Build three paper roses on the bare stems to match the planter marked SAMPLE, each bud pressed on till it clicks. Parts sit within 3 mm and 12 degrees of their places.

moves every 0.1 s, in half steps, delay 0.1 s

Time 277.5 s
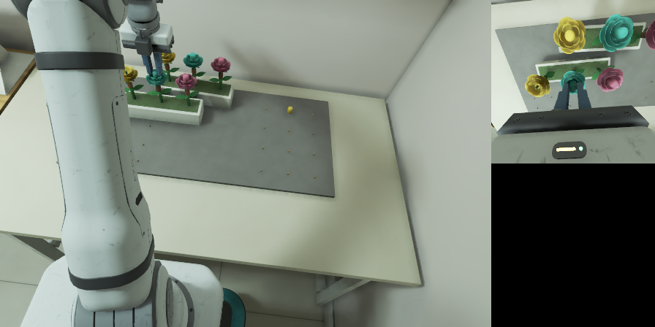C557 R451643409500600500600500491015e461540328

R500516500
R500520500
hold
hold
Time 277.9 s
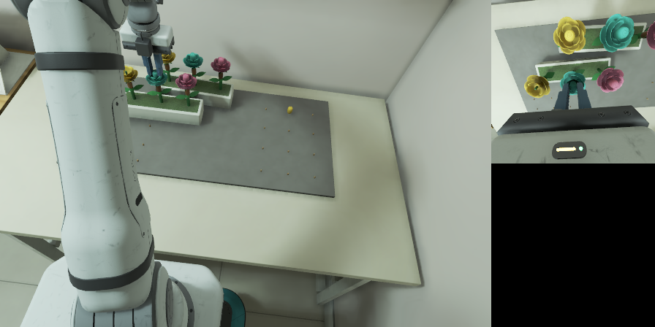C557 R451644409500600501600500491015e461540328

hold
R500510500
R500504500
R500500500
R500498500
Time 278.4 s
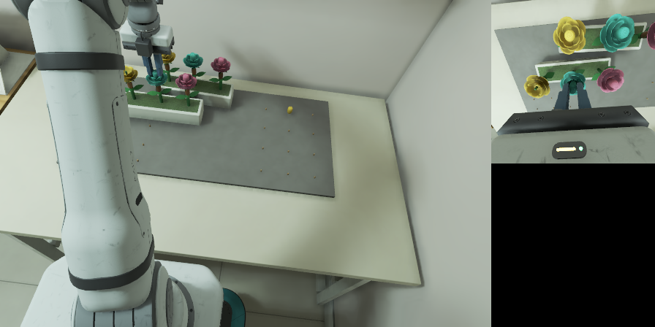C557 R451644410500600500600500491015e461540328

hold
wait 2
R500498500500500500510
hold
hold
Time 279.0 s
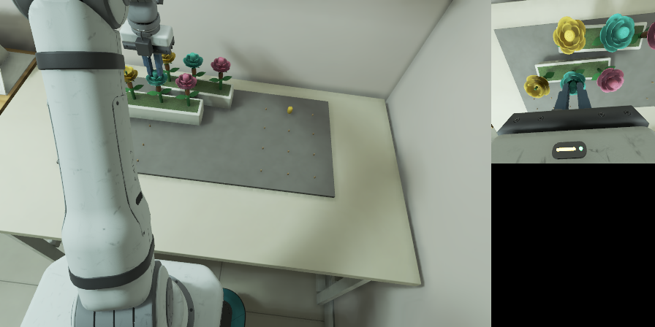C557 R452644409500600500600500491015e461540328

hold
hold
hold
R502472498500500500505
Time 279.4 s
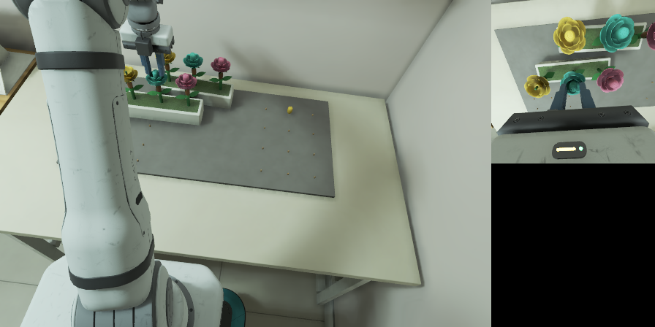C557 R451644410500600500600500491025e461540328

R512448500
R548438503
R584452507
R612478511
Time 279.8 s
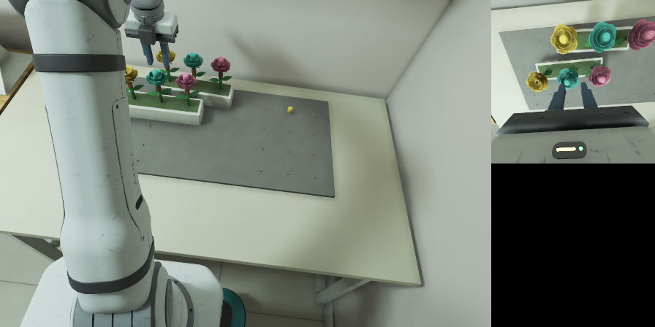C557 R457634410500600500600500491030e463538325

R618500512
R618518512
R618526512
R616534510
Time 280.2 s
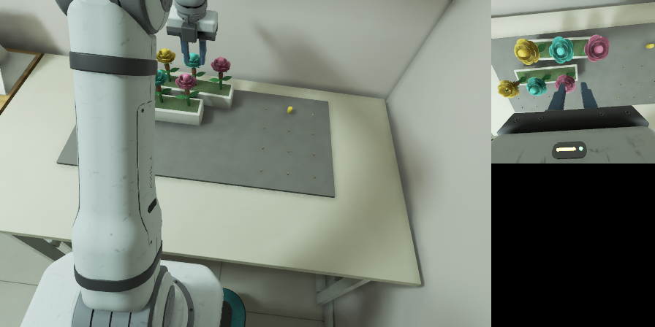C557 R481635412499600500600501491030e473539326

R616536510
R614540510
R614544511
R612546511
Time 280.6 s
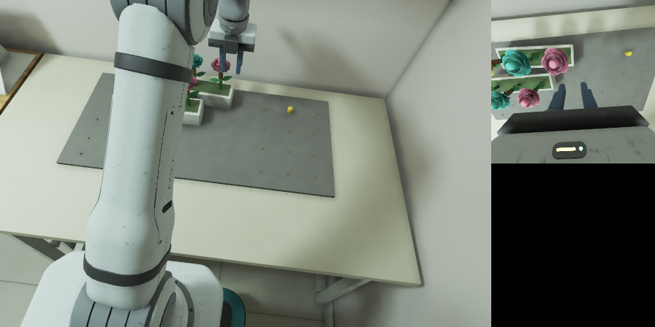C557 R504642414499600500600501491030e483544331

R610548511
R608552509
R608556509
R606558510
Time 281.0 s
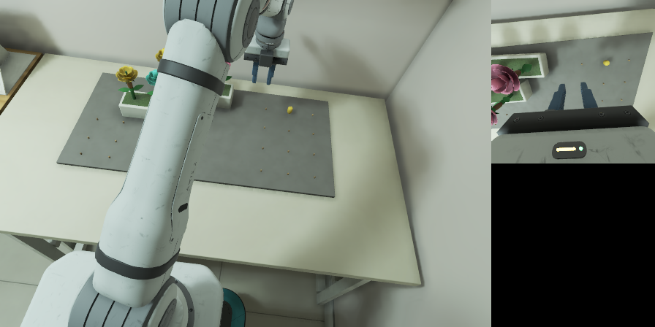C557 R526653416499600500600501491030e495553337

R602560510
R590564508
R576564506
R548554505
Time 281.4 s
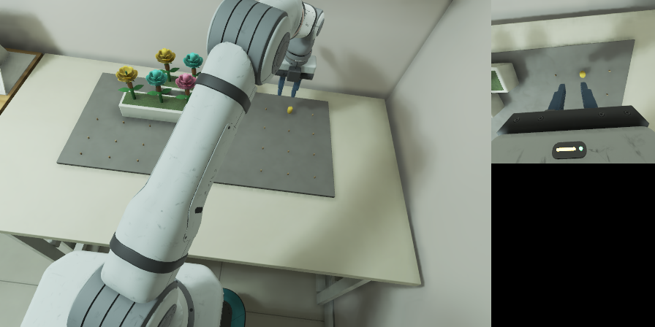C557 R545665418499600500600501491030e506565342

R522542503
R506522501
hold
hold
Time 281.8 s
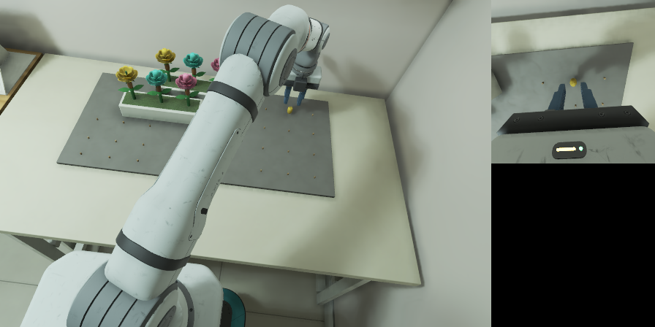C557 R550673419500600500600500491030e511573345

hold
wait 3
R498512498
R499524496
R499530496
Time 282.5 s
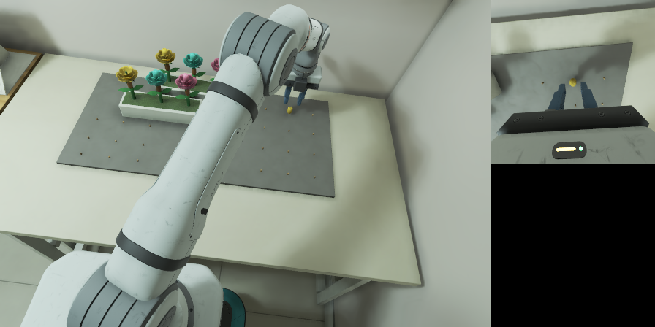C557 R550673419500600500600500491030e511573345

R498524498500500500497
R498520498
R500514498
hold
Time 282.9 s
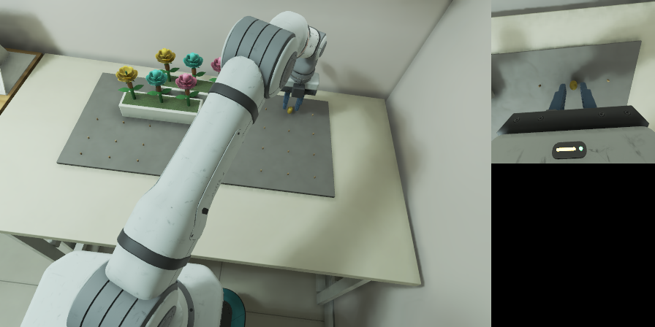C557 R549678418500600500600500491027e511575345

R500502500
R498500500500500500497
hold
R500498500500500500497
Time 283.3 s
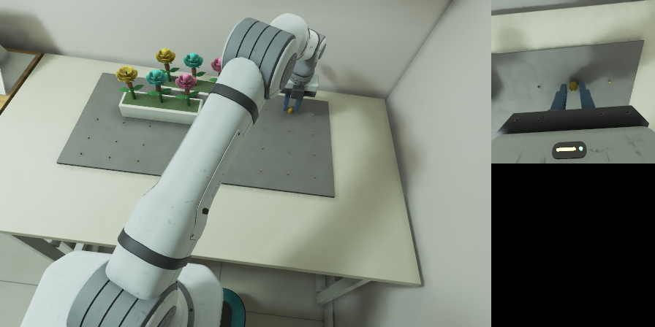C557 R549679418500600500600500491024e511576346

hold
R500500500500500500497
hold
R500500498500500500497
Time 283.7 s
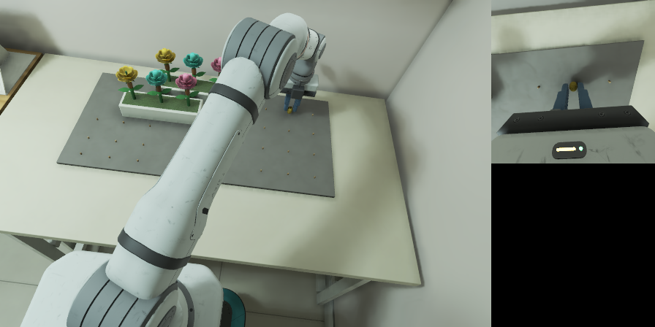C557 R549679418500600500600500491018e511576346

hold
R500498500500500500497
hold
hold
hold
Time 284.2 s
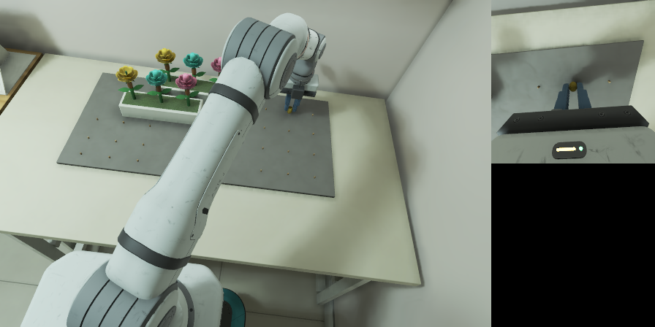C557 R549679418500600500600500491015e511575346

R498478500
R494454499
R478426499
R458414496
R438410496
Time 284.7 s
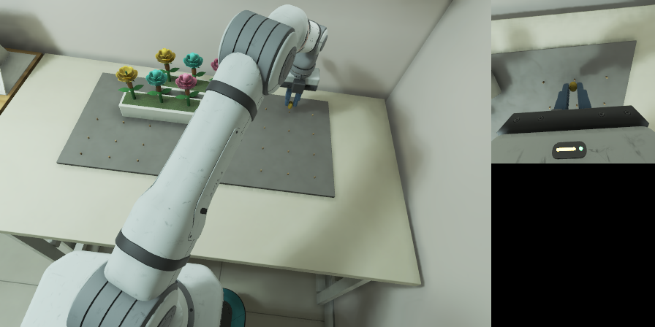C557 R548671418500600500600500491015e510571344

R422416494
R412424494
R406430496
R402438495
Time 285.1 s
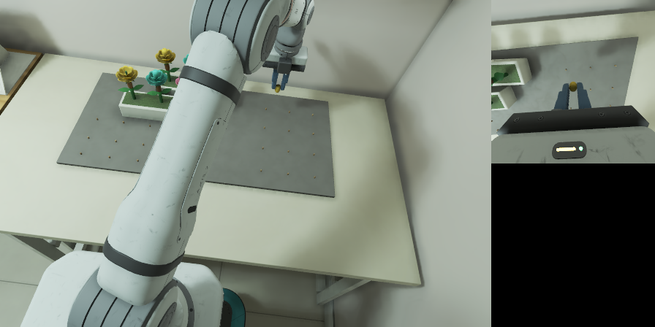C557 R533654417500600500600500491015e500557339

R400442493
R396446492
R394450494
R394454494
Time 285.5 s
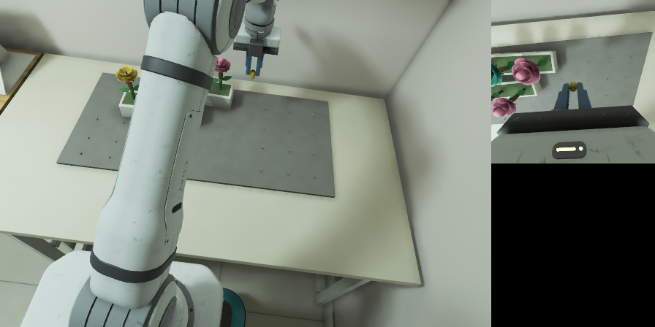C557 R513642416500600500600500491015e489547333

R394458494
R392460493
R390464493
R388468493
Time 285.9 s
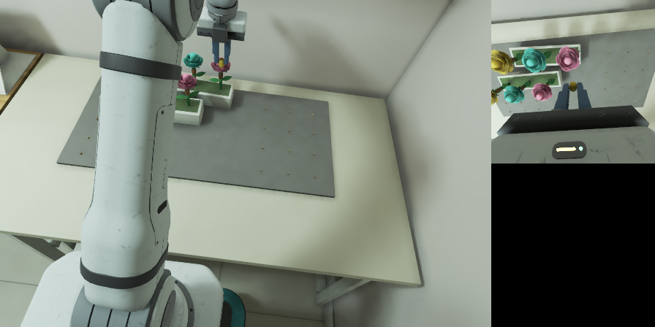C557 R492634415500600500600500491015e478541329

R388472493
R388474493
R386478492
R386486492
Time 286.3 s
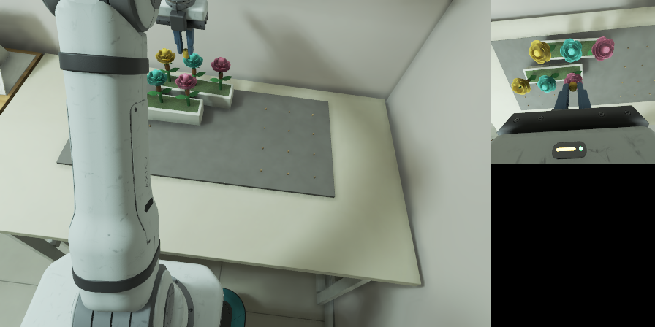C557 R469628413500600500600500491015e469538325

R384494494
R386506494
R390520493
R410542494
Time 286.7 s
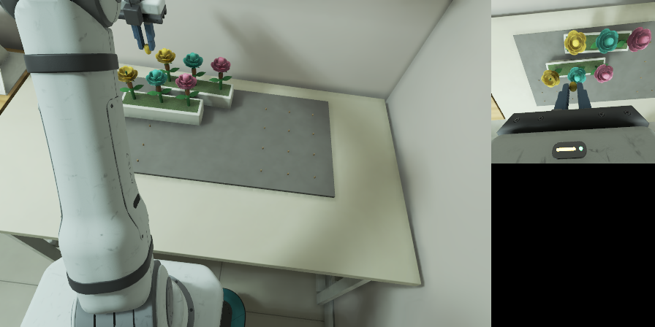C557 R446626412500600500600500491015e460538325

R434558496
R466556499
R488542500
R498520500
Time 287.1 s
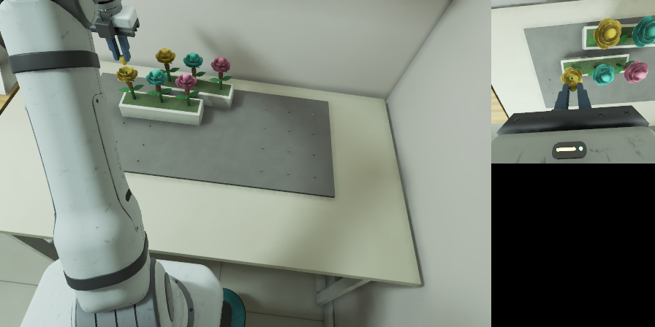C557 R432636411501600500600499491015e453541328

R500508498
hold
hold
hold
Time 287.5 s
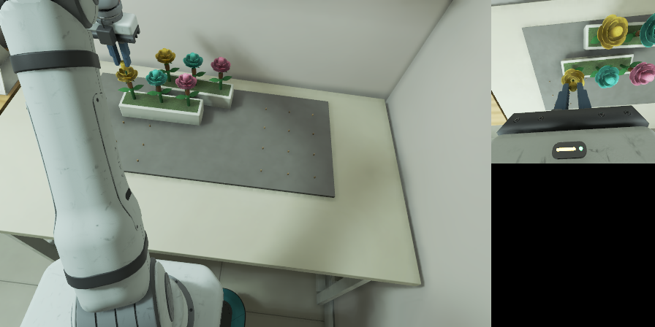C557 R432639411500600500600500491015e453542329

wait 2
R500502500
R500504500
R500508500
R500510500
R500512500
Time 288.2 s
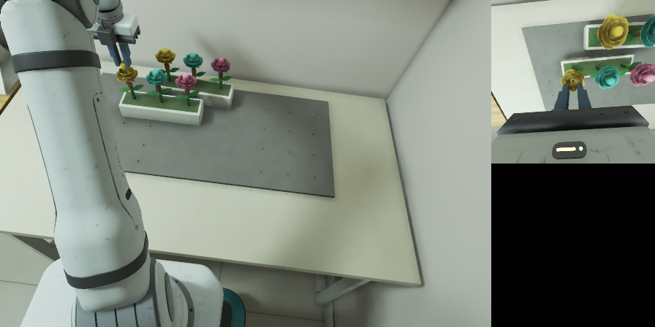C557 R432640411500600500600500491015e453542329

R500512498
R500512498
R500508500
R500504500
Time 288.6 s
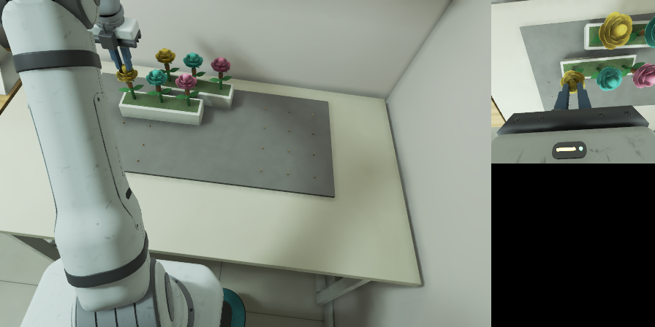C557 R432642411500600500600500491015e452543330

hold
hold
hold
R500506500500500500495
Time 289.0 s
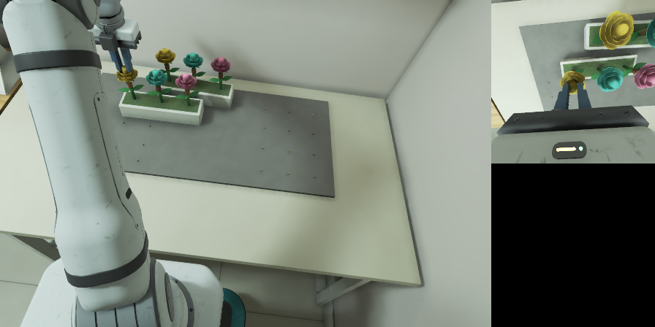C557 R432643411500600500600500491015e452543330

R500512500500500500504
R500516500
R500520500
hold
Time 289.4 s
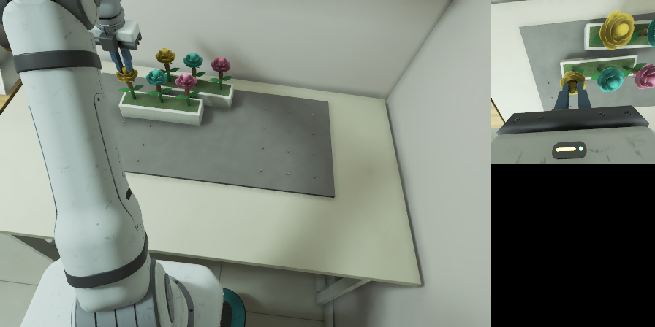C557 R432644411500600501600500491015e452543330

hold
hold
R500510500
R500504500
R500500500
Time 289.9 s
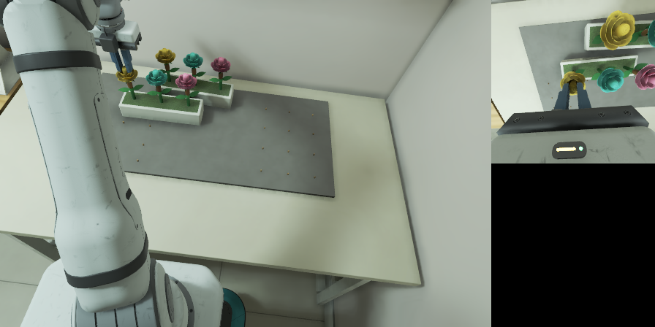C557 R432644411500600501600500491015e452544330

R500498500
hold
hold
hold
R500496500
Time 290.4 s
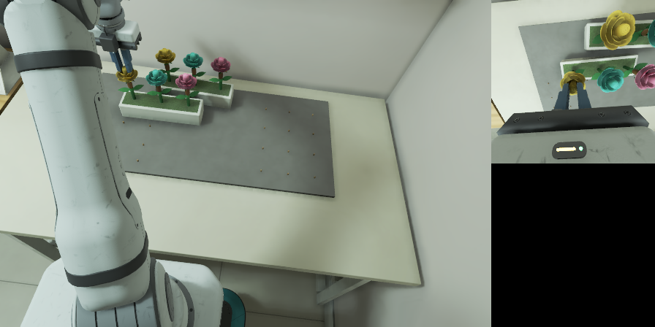C557 R432644411500600500600500491015e452544330

R500494500
hold
hold
hold
R500498498
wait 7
R500500500500500500510
hold
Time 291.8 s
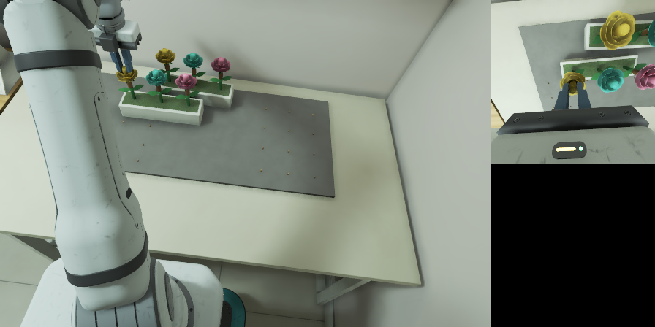C557 R432644411500600500600500491015e452543330

hold
hold
hold
hold
R500468498500500500540
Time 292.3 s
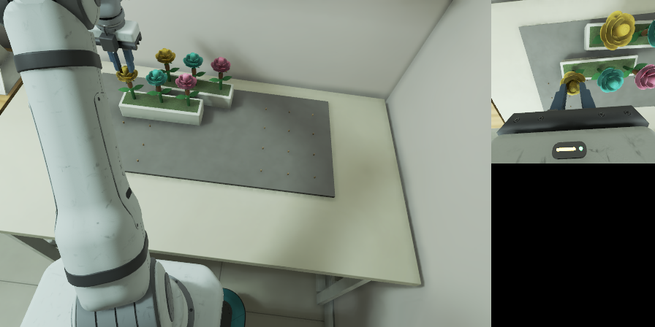C557 R432644411500600500600500491025e452543330

R501436494500500500540
R505410479500500500540
R511410457500500500540
R517420432500500500540
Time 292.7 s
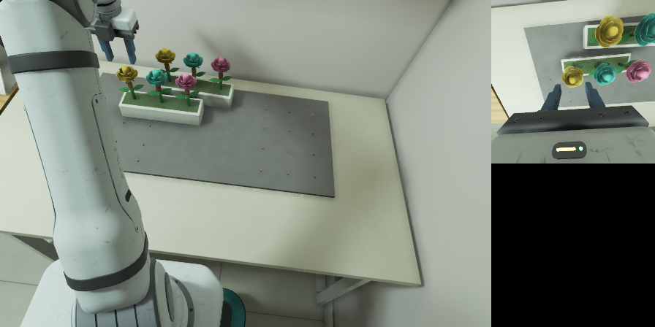C557 R432634410500600500600500491051e453540326

R522436410500500500540
R525448401498500500540
R525452401
R524456409
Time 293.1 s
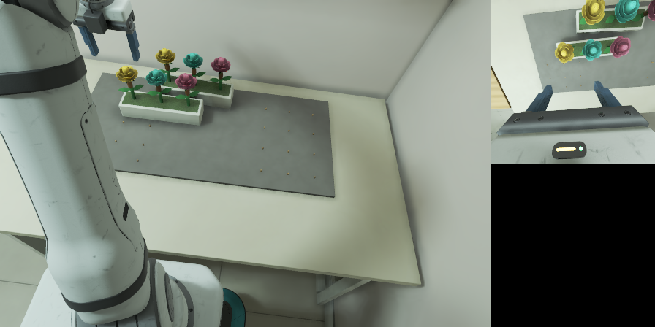C557 R436620394500600501600500491087e458528309

R521460418
R516470438
R510482459
R505492481
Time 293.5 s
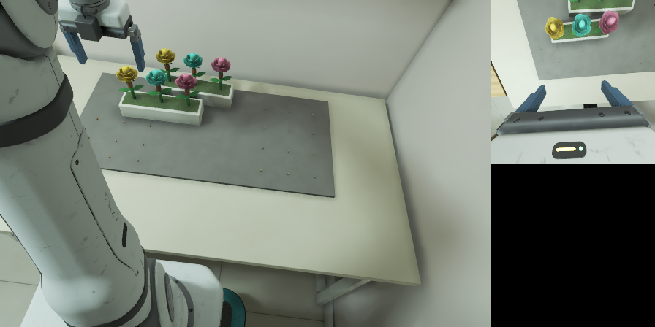C557 R440612377500600500600500491109e462522292

hold
R500498500
hold
hold
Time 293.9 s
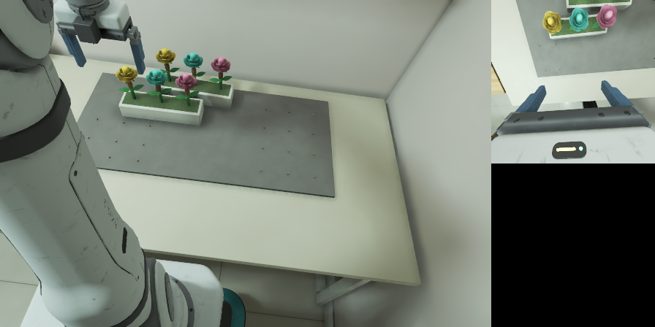C557 R441611375500600500600500491109e463521290

R500500500
hold
hold
hold
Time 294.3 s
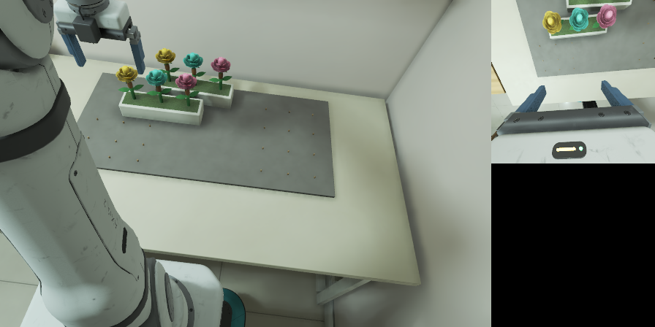C557 R441611375500600500600500491109e463521290

hold
hold
hold
hold
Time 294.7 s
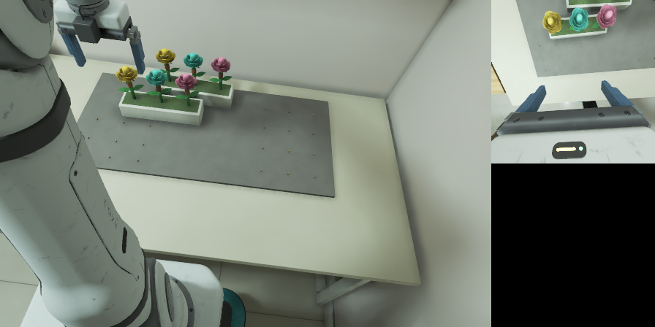C557 R441611375500600500600500491109e463521290

done
